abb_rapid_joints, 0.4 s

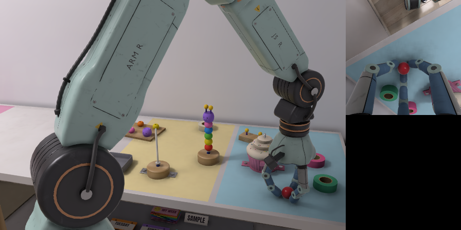R joints 32 18 115 10 37 -86, 348 -233 17, 1 -1 -100, 70 72 0, 26, tips 0 -20 147, 18 11 146, -18 11 147. Torso joints 161. Base. Camera -338 -360 475, 79 49 -37, 51 -86 -4
MoveAbsJ [32.4,18.3,115.0,10.1,36.9,-85.8], vmax, fine, tool0;
g_MoveTo 25.7;
Set_thumb [0.0,-20.2,146.9];
Set_index [18.1,11.1,146.2];
Set_middle [-18.0,10.8,146.9];
Set_torso [161.4];
Set_base [0.0,0.0,0.0];

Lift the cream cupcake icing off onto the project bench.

MoveAbsJ [32.4,18.4,115.0,10.2,36.9,-85.9], vmax, fine, tool0;
g_MoveTo 66.7;
Set_thumb [0.0,-41.6,146.9];
Set_index [35.2,20.6,147.1];
Set_middle [-36.0,21.4,146.8];
